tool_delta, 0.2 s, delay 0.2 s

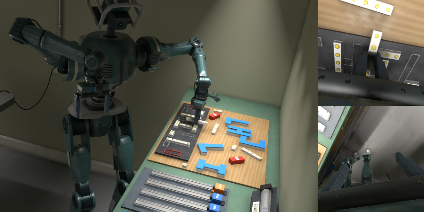R -174 690 1376, 0 100 0, -83 0 -56, 110. L 311 914 1871, 1 100 1, -32 1 -95, 17. Base. Camera 977, 5 42 91, 99 -12 0

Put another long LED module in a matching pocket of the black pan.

R500500500 L452468505500499494494 B500500500
